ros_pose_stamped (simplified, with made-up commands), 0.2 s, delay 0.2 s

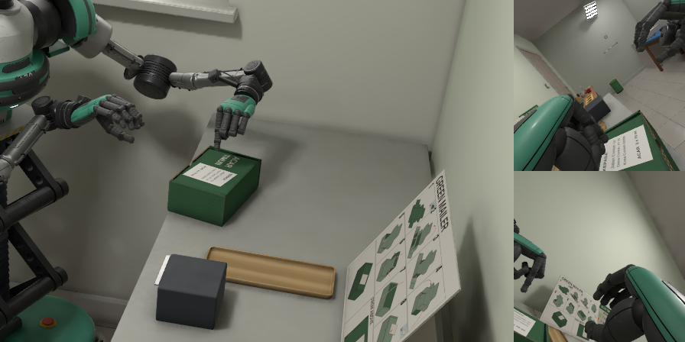R 403 37 177, 91 5 -41, 40 2 91, 31, tips 15 24 124, 21 70 126, 4 70 126, -13 71 122, -28 72 110. L 549 169 137, 7 -53 -85, -13 84 -53, 0, tips 21 -44 80, 17 -48 124, 6 -43 74, -10 -40 66, -22 -38 60. Base. Camera 1374 -1396 975, -37 81 -45, 88 47 11
right_pose: {position: {x: 0.4033, y: 0.0370, z: 0.1766}, orientation: {x: 0.577, y: 0.608, z: 0.398, w: 0.372}}
right_gripper: {position: 0.0313}
right_thumb: {thumb_x: 0.0150, thumb_y: 0.0236, thumb_z: 0.1245}
right_index: {index_x: 0.0207, index_y: 0.0699, index_z: 0.1255}
right_middle: {middle_x: 0.0041, middle_y: 0.0698, middle_z: 0.1256}
right_ring: {ring_x: -0.0128, ring_y: 0.0708, ring_z: 0.1218}
right_little: {little_x: -0.0276, little_y: 0.0722, little_z: 0.1095}
left_pose: {position: {x: 0.5490, y: 0.1689, z: 0.1371}, orientation: {x: -0.074, y: 0.958, z: -0.275, w: 0.014}}
left_gripper: {position: 0.0000}
left_thumb: {thumb_x: 0.0211, thumb_y: -0.0444, thumb_z: 0.0801}
left_index: {index_x: 0.0172, index_y: -0.0477, index_z: 0.1245}
left_middle: {middle_x: 0.0060, middle_y: -0.0435, middle_z: 0.0742}
left_ring: {ring_x: -0.0102, ring_y: -0.0403, ring_z: 0.0658}
left_little: {little_x: -0.0220, little_y: -0.0384, little_z: 0.0597}
base: {forward: 0.0000, left: 0.0000, turn_left: 0.000}

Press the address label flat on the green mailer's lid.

right_pose: {position: {x: 0.4030, y: 0.0368, z: 0.1769}, orientation: {x: 0.577, y: 0.610, z: 0.397, w: 0.371}}
right_gripper: {position: 0.0314}
right_thumb: {thumb_x: 0.0151, thumb_y: 0.0239, thumb_z: 0.1245}
right_index: {index_x: 0.0206, index_y: 0.0692, index_z: 0.1255}
right_middle: {middle_x: 0.0042, middle_y: 0.0694, middle_z: 0.1256}
right_ring: {ring_x: -0.0127, ring_y: 0.0704, ring_z: 0.1217}
right_little: {little_x: -0.0276, little_y: 0.0721, little_z: 0.1095}
left_pose: {position: {x: 0.5107, y: 0.2258, z: 0.1694}, orientation: {x: -0.073, y: 0.958, z: -0.276, w: 0.012}}
left_thumb: {thumb_x: 0.0219, thumb_y: -0.0453, thumb_z: 0.0807}
left_index: {index_x: 0.0168, index_y: -0.0479, index_z: 0.1248}
left_middle: {middle_x: 0.0060, middle_y: -0.0435, middle_z: 0.0741}
left_ring: {ring_x: -0.0102, ring_y: -0.0403, ring_z: 0.0657}
left_little: {little_x: -0.0216, little_y: -0.0385, little_z: 0.0602}
base: {forward: 0.0001, left: -0.0001, turn_left: -0.001}
